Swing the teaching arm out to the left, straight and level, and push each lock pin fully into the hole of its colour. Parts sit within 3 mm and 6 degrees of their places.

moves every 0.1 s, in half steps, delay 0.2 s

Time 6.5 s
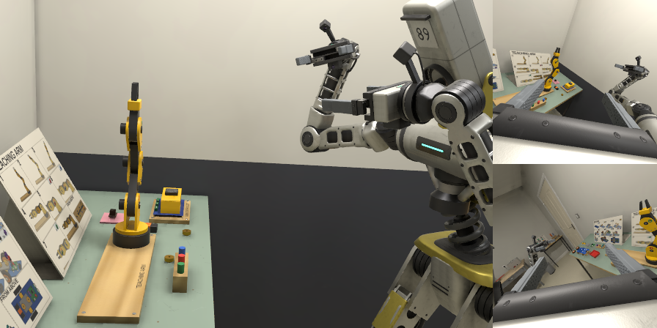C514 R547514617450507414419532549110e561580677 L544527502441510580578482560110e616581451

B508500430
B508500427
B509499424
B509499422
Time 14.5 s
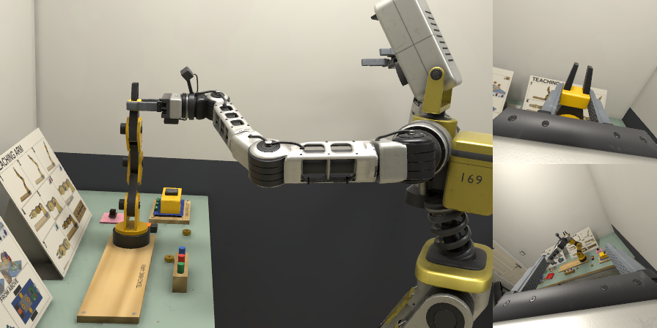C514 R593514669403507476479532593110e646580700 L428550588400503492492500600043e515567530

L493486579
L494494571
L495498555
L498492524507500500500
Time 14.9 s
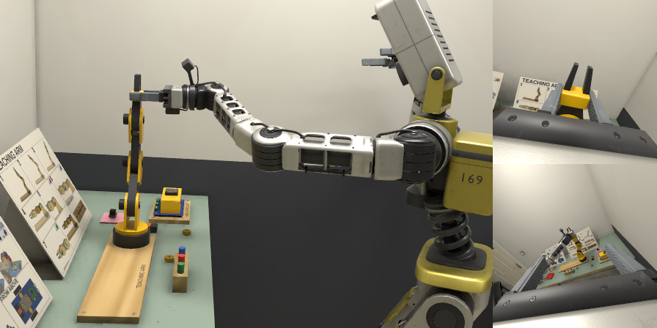C514 R593514669403507476479532593110e646580700 L427546603400503491491501600043e516563545

L500482490510502500500
L503472453516500501500
L507464424520500503500
L507466404521500505500
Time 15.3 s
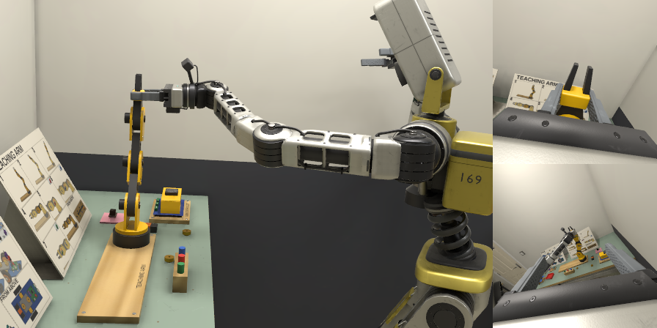C514 R592514670403507476479532593110e646580700 L427546606400504492492497600044e517562551

L509472395523500505500
L508482391523498505500
L508490388523498505500
L508500388523498505500
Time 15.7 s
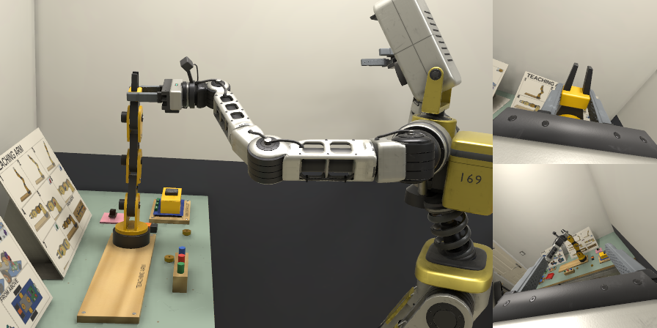C514 R592514670403507476479532593110e646580700 L428544588400505493492482598044e514566532

L508510388525498504500
L508520391523498505500
L508528391523496505500
L507538397523496505500e542510411
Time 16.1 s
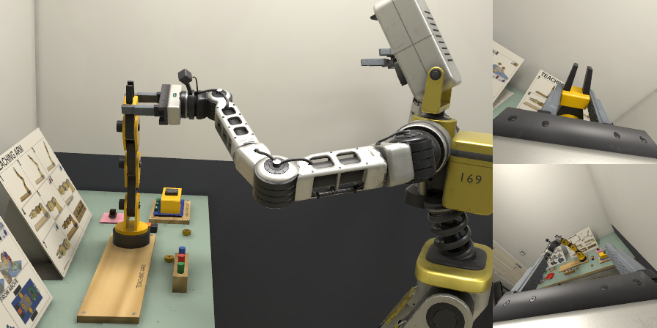C514 R592514670403507476479532592110e646580700 L430548563400505494493461592044e518572511

L506546399523496505500e547506415
L507554404522496504500
L506560409522496504500
L505568415522496504500
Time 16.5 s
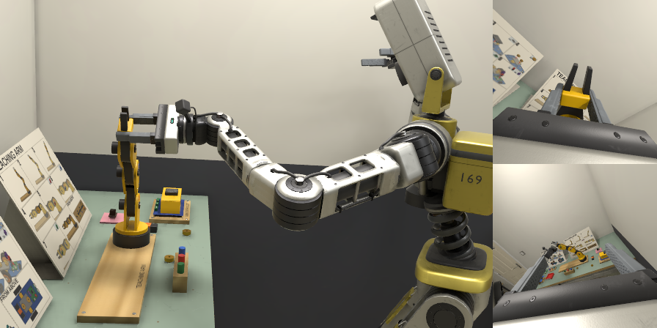C514 R593514670403507476479532592110e646580700 L432559543400504495494444583044e527575491

L504576420522496504500
L505582428522496504500
L503586436520496503500
L502592444520496503500
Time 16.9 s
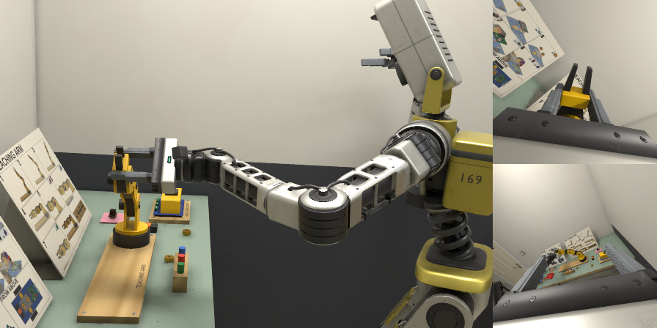C514 R593514670403507476479532592110e646580700 L434576528400503496495429570044e537577478

L502594452521496502500
L501594460521496502500
L501592467518496502500
L500584476514494502500
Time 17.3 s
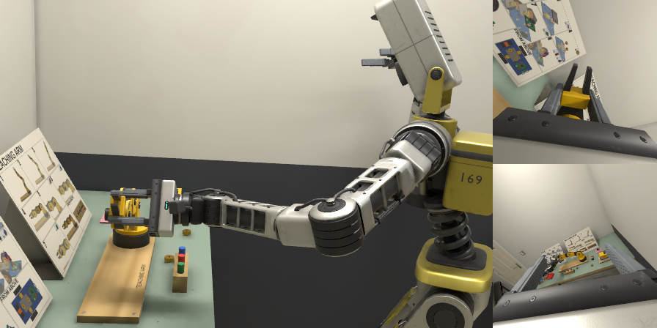C514 R593514670403507476479532592110e646580700 L434594520400502497496418557044e543580475

L499576481511494502500
L499566488508496501500
L498556494504496499500
L497546500502496499500e496520518
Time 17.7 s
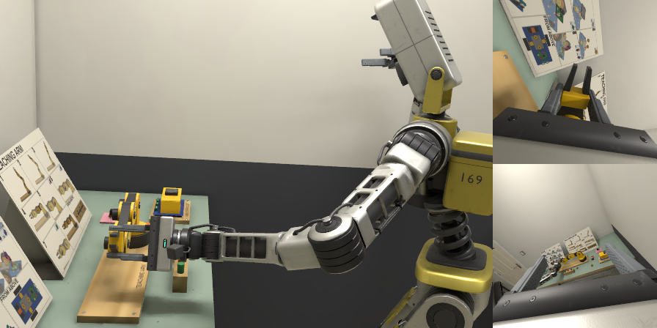C514 R593514670403507476479532593110e646580700 L434612517400501497497410544044e544589478

L497538502
L497526500502496499500
L498518494504496499500
L498502487513498501500
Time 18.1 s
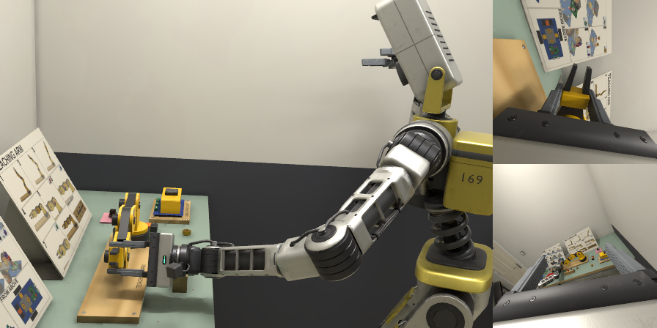C514 R593514669403507476479532593110e646580700 L434622519400501496498408539044e544594482

L499488478523498501500
L500474476530498503500
L499466478534498503500
L499468486535498504500
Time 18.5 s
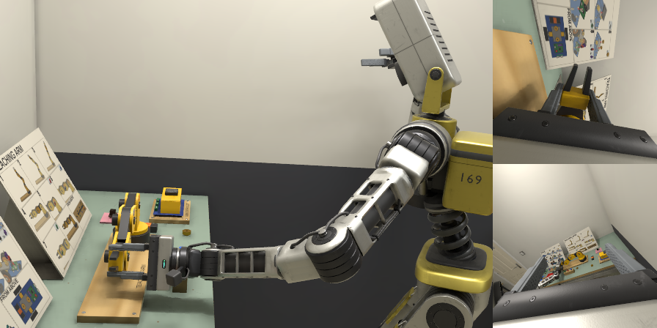C514 R592514670403507476479532593110e646580700 L434622517400501496498404527044e544595481

L499470491534498503500
L498474497527498503500
L497482500517498503500
hold
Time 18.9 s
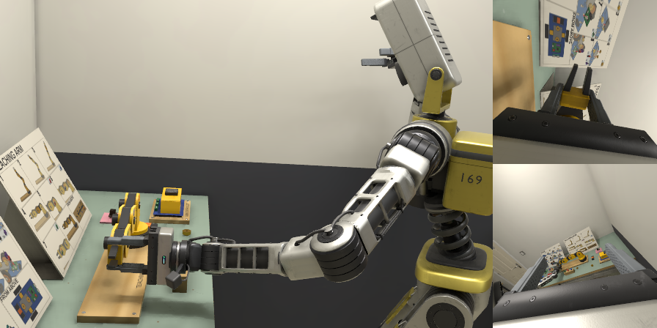C514 R592514669403507476479532593110e646580700 L435618515400501496499400506043e546593479

L498492501506498501500
hold
hold
L500500500500500500500
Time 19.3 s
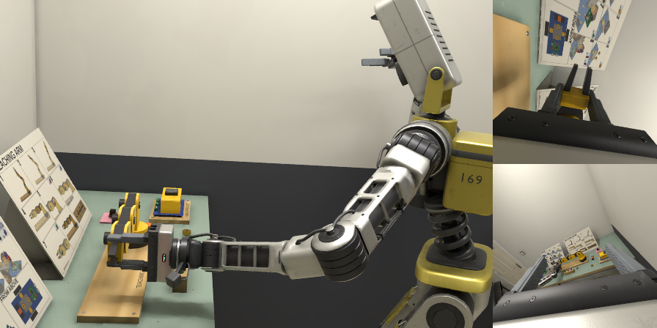C514 R593514669403507476479532593110e646580700 L435616515400500496500400500043e546593478

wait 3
L501500502500500500524
hold
L500500500
hold
L501500502
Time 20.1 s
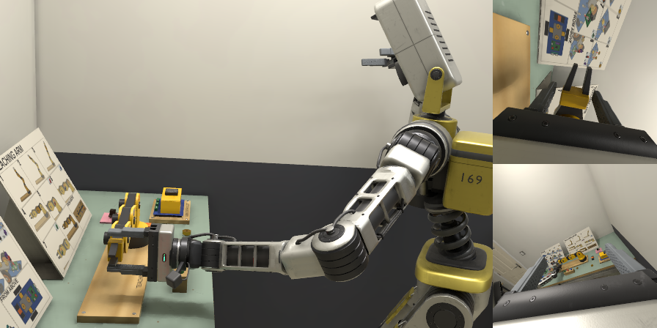C514 R593514669403507476479532593110e646580700 L435616515400500496500400500067e546593478

L523498501500496500500
L548496502498494497500
L558496505488492487500
L556498509475486476500
L552500517468484466500
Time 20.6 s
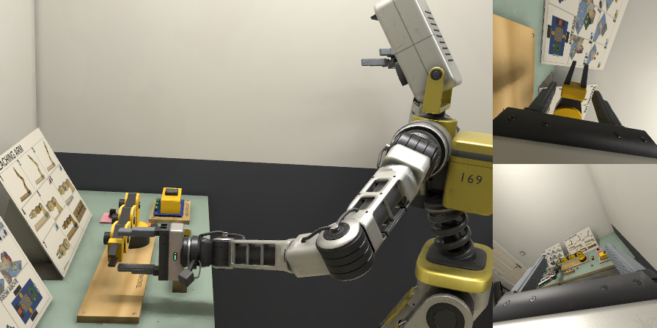C514 R593514669403507476479532593110e646580700 L442615515400503493497400501067e548591476

L550502525467484457495
L552502534467490450500
L553504546469498446493
L549506551473510448500
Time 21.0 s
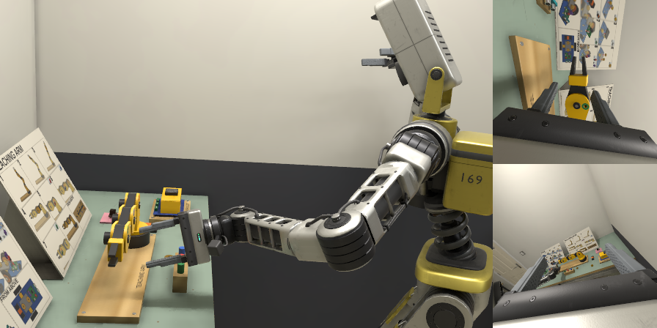C514 R593514669403507476479532593110e646580700 L453615520406526479469408522062e547586473

L544508555475518449494
L539508554478526452500
L532508551480534455495
L527510545480538458500
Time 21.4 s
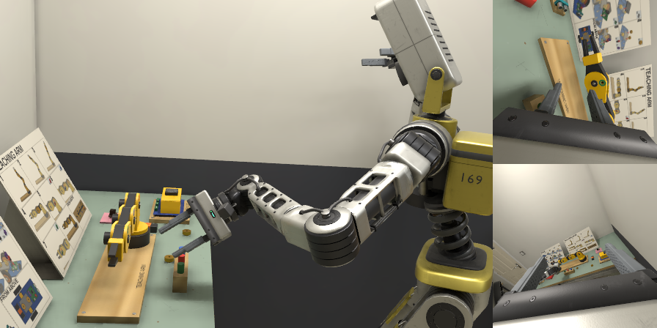C514 R593514669403507476479532593110e646580700 L464616531420556478441433544049e542586478

L524512540480542462496
L520512535481544467500
L517512530481546467500
L512514523481548470500
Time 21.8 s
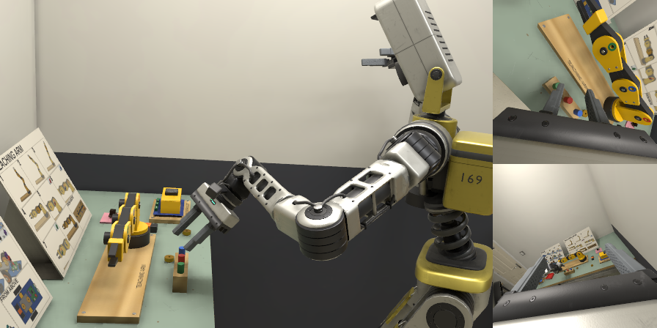C514 R593514669403507476479532593110e646580700 L470619540436576490442460571040e538585481

L510514520479550474500
L506516515477548475500
L503516510478548476500
L501514504483538483500
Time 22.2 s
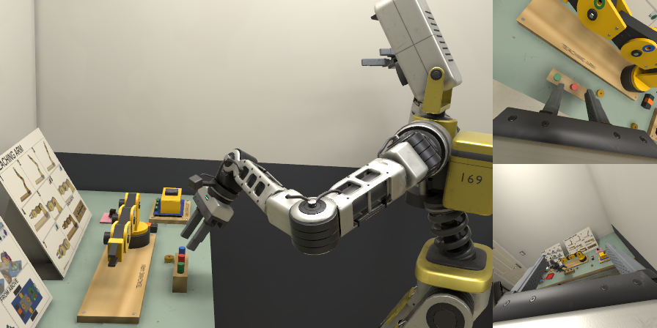C514 R593514669403507476479532593110e646580700 L473622546452588497466485593040e535583484

L501510502487526489500
L500504500494514495500
L500502500496506498500
hold
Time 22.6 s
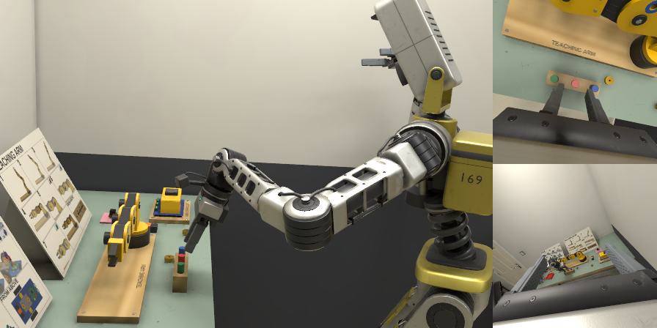C514 R593514669403507476479532593110e646580700 L473625547462592497490499600040e532583487

hold
L489522498
L482542498
L484540499
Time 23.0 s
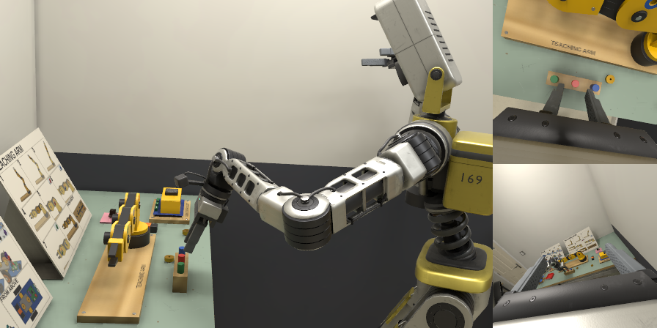C514 R593514669403507476479532593110e646580700 L473625547463593497492500600040e532583488

L490524500
L494512499
L497506500
hold
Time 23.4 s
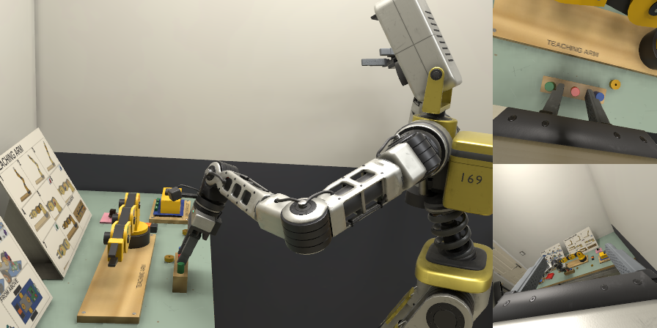C514 R593514669403507476479532593110e646580700 L470633546463593497491500600040e532586489

hold
L500500500500500500460
hold
hold
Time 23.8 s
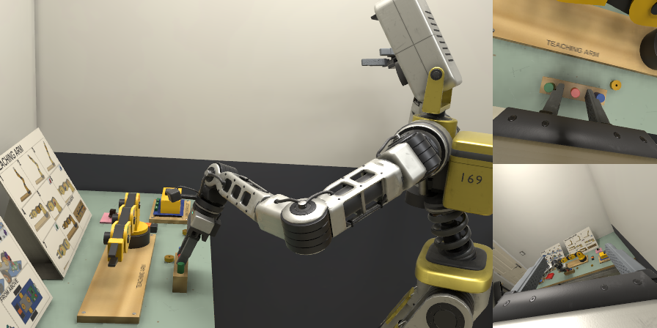C514 R593514669403507476479532593110e646580700 L469633546462593497492500600038e532586489

hold
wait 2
L500468500
L498438504501500504500
L493430515500500517500
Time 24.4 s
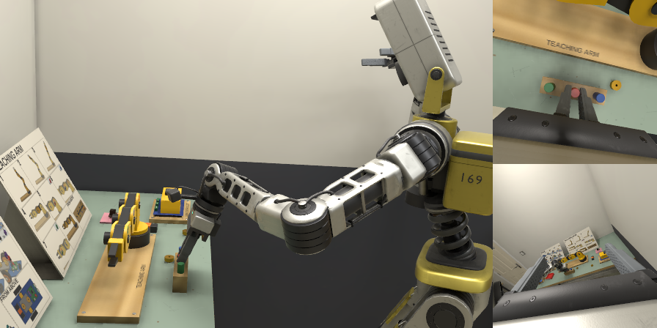C514 R593514669403507476479532593110e646580700 L469633546463593496492500600014e532586489

L485440531496500532500
L477452554495500548500
L470466575495500558500
L467476591496500560500
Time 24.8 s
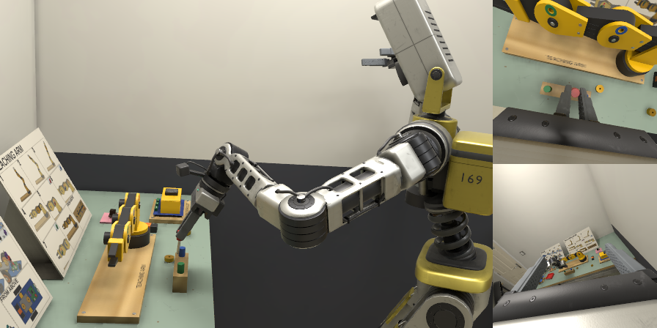C514 R593514669403507476479532593110e646580700 L468619550451587496492500600014e530583490

L467482598495500558500
L465486599495500558500
L463488596496500560500
L461490582494500561500
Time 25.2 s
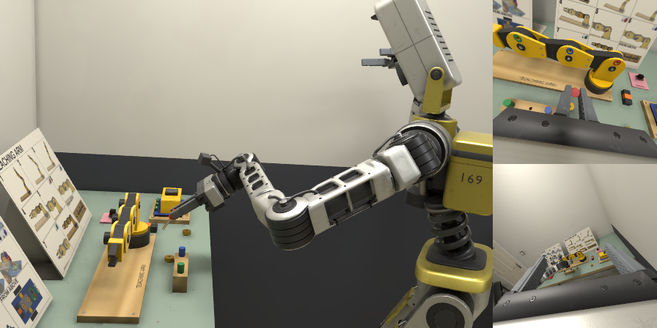C514 R593514669403507476479532593110e646580700 L460613571416553492491500600014e526590504

L463492566494502561500
L476492542495502545500
L487496519497502530500
L491498504497500517500
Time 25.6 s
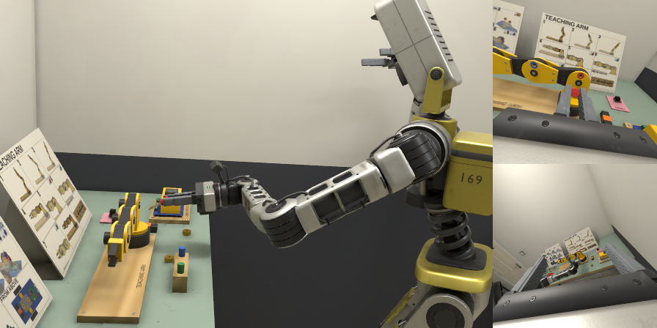C514 R593514669403507476479532593110e646580700 L453611587402515491491500600014e525597522

L494500502500500507500
L497500500500500503500
hold
hold
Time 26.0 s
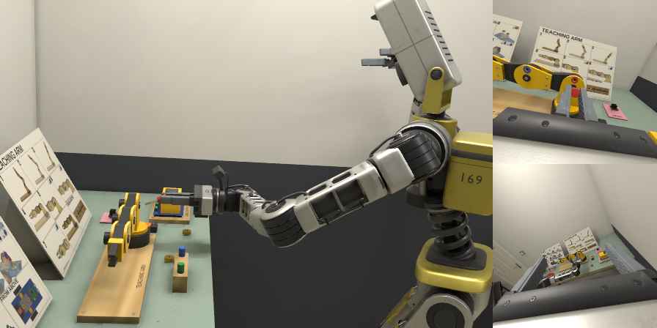C514 R593514669403507476479532593110e646580700 L450610590400500492492500600014e525598526

hold
hold
L497494500499500516500
L497488500498500531500
L497494500497500537500
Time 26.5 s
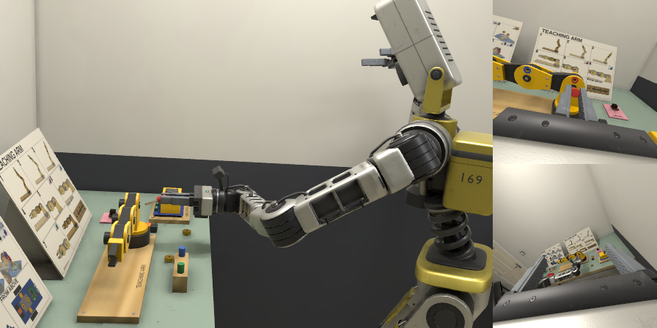C514 R593514669403507476479532593110e646580700 L450610590400500492492500600014e525598526

L497500500497500537500
L494506499497500534500
L491508501497500527500
L487506499499500516500
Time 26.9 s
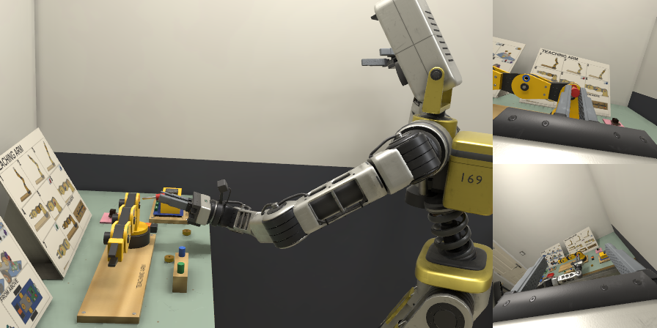C514 R593514669403507476479532593110e646580700 L449609590405471492492500600014e527601530

L483502497
L480500497
L478500496500500500500
L478500496
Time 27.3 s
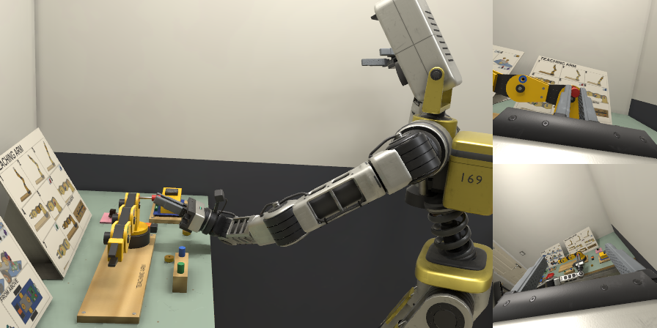C514 R593514669403507476479532593110e646580700 L446610589408461492492500600014e528602535

L479500498
L479500498
L479500498
L484500499
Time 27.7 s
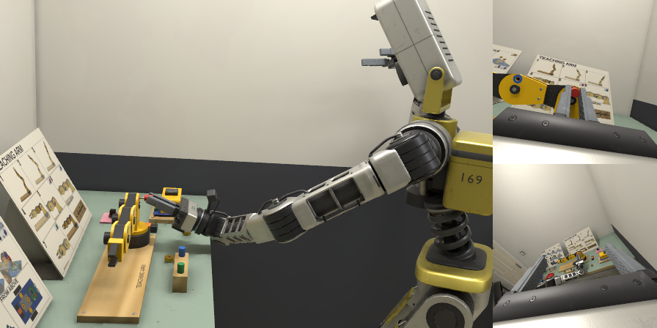C514 R593514669403507476479532593110e646580700 L442610589408461492492500600014e527601538

L490500500
hold
L497500500
hold
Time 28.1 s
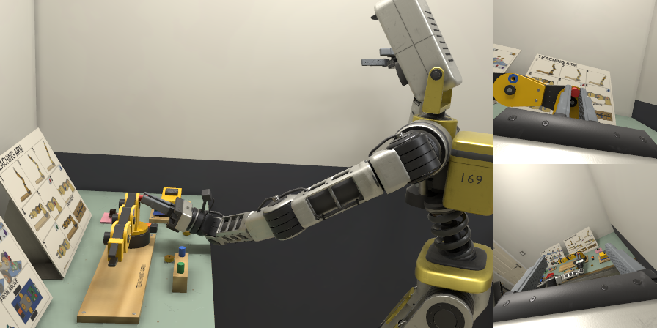C514 R593514669403507476479532593110e646580700 L439610589408461492492500600014e527600540

hold
L494500499
hold
L492500499
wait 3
L497500500499500498525
L502500499499500496500
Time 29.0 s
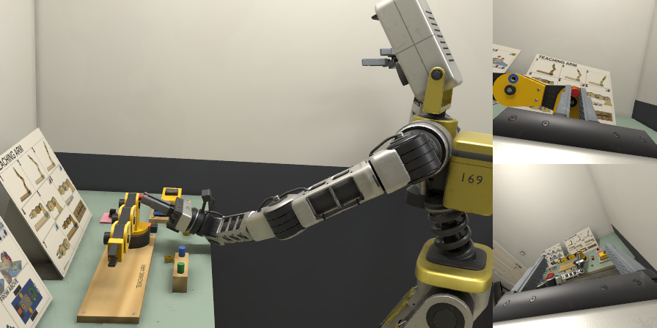C514 R593514669403507476479532593110e646580700 L439610589408460492492500600014e528600541

L518500502501500484500
L536500502503500470500e490494441
L540502494505500462500
L537504486504500458500
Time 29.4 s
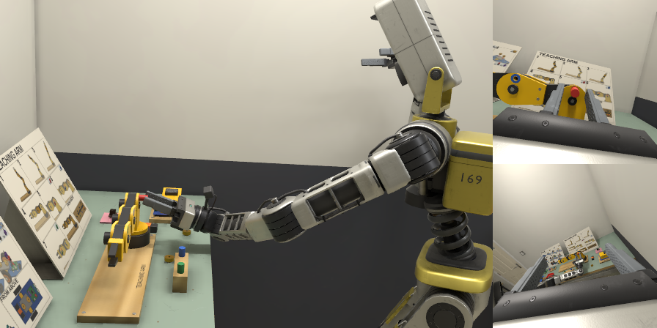C514 R593514669403507476479532593110e646580700 L441610589405469492491500600039e527600537

L536508479503500456500
L537510473503500456500
L537512466503500456500
L538514460503500456500
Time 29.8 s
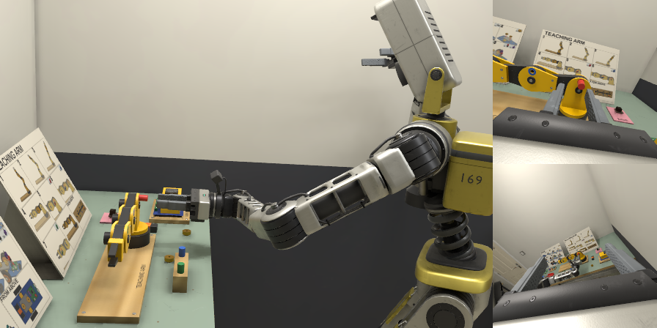C514 R593514669403507476479532593110e646580700 L450611585400501492492500600039e526599523

L537514456505500455500
L535516453505498455500
L535518453503498456500
L534520451503500456500
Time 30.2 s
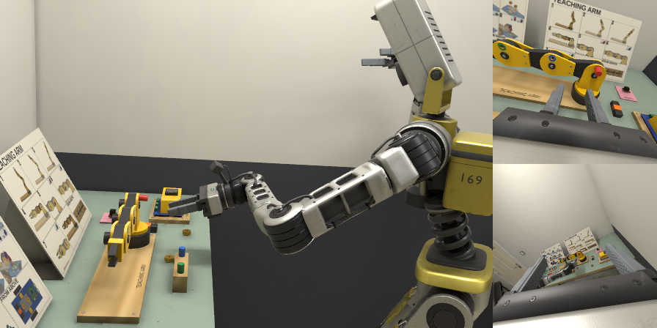C514 R593514669403507476479532593110e646580700 L458614576406535493492500600039e526596511

L532520452505500455500
L530520456505498455500
L526520461503498456500
L523520466503500456500
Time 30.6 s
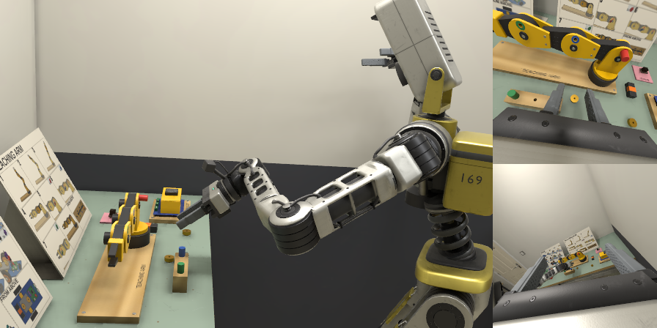C514 R593514669403507476479532593110e646580700 L466618566423564494492500600039e528592501

L517520473505500455500
L515520479504500458500
L511518487503500466500
L505512496502500479500
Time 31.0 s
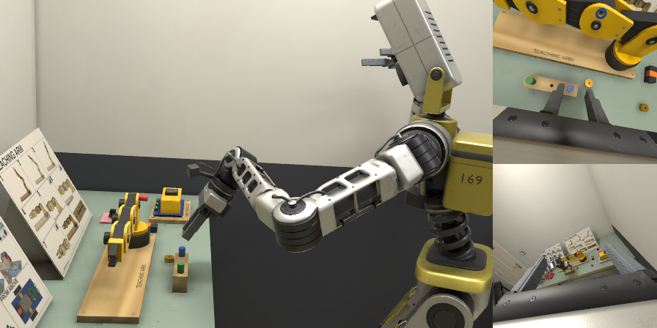C514 R593514669403507476479532593110e646580700 L470622559446584496492500600039e528588497

L502506499502500489500
L502502499501500494500
hold
hold
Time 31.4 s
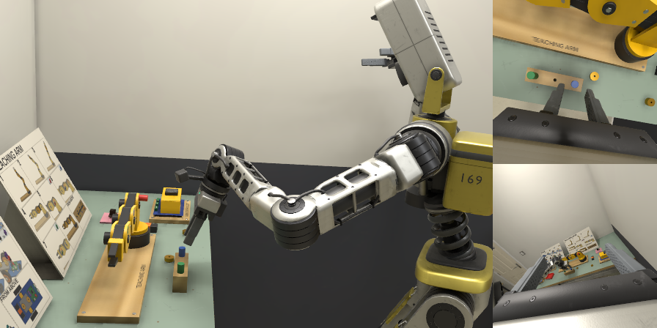C514 R593514669403507476479532593110e646580700 L472625558462592497492500600039e527587497

L492522499
L484542499
L484540499
L490526500
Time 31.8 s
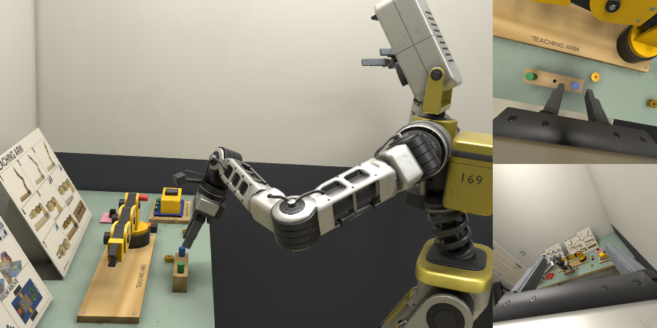C514 R593514669403507476479532593110e646580700 L471628557463593497492500600039e528588498

L494512499
L497504500
L500502500
hold
